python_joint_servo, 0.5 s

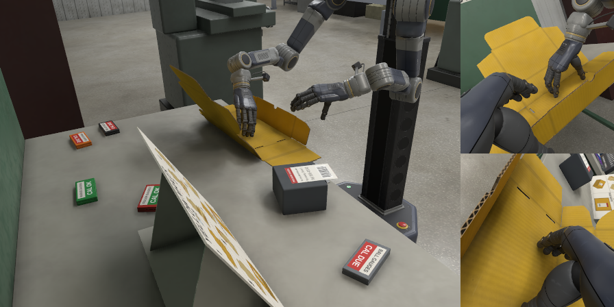R joints 4 45 -35 56 53 -67 -69, 586 11 815, 22 0 -98, 9 100 2, 94, tips 14 -10 124, 20 102 125, 4 97 125, -12 102 122, -28 99 105. L joints 32 -9 -6 118 56 -72 -42, 427 168 899, 33 -43 -84, -84 28 -47, 96, tips 15 10 124, 21 -103 125, 4 -105 125, -13 -106 122, -28 -103 103. Torso joints 574. Base. Camera 1118 1177 1380, -33 -82 -46, -91 40 -6
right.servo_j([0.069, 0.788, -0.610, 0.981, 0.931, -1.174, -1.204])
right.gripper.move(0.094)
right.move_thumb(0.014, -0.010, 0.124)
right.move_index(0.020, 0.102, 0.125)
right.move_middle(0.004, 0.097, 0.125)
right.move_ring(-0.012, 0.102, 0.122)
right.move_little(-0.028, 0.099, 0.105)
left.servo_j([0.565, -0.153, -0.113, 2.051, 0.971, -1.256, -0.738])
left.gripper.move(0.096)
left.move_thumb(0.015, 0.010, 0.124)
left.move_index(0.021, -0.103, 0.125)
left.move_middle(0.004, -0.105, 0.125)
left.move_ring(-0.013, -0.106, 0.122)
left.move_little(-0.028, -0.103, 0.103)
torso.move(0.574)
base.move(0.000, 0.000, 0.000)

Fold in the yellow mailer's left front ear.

right.servo_j([0.064, 0.779, -0.604, 0.935, 0.951, -1.153, -1.250])
right.gripper.move(0.081)
right.move_thumb(0.015, 0.000, 0.126)
right.move_index(0.021, 0.097, 0.127)
right.move_middle(0.004, 0.100, 0.125)
right.move_little(-0.028, 0.101, 0.104)
left.servo_j([0.566, -0.142, -0.148, 1.852, 1.008, -0.906, -0.732])
left.move_thumb(0.015, 0.011, 0.123)
left.move_index(0.021, -0.106, 0.124)
left.move_middle(0.004, -0.106, 0.125)
left.move_little(-0.028, -0.105, 0.102)
torso.move(0.573)
